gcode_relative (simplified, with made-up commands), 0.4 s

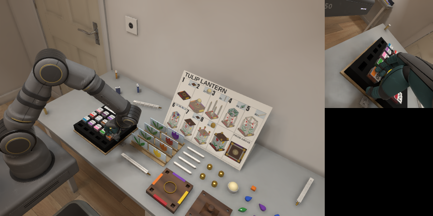R 362 -88 869, 0 2 -100, -1 100 2, 37, tips 13 15 104, 18 65 105, 3 65 105. Base. Camera -56 -651 1627, 61 45 -65, 62 -78 5

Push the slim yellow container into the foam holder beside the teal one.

G91 G1 X-9.0 Y76.6 Z34.4 A0.5 B0.1 C9.5 S34.2
M100 (thumb) -0.1 -5.4 1.3
M100 (index) 0.0 2.2 0.0
M100 (middle) 0.0 -0.8 0.1
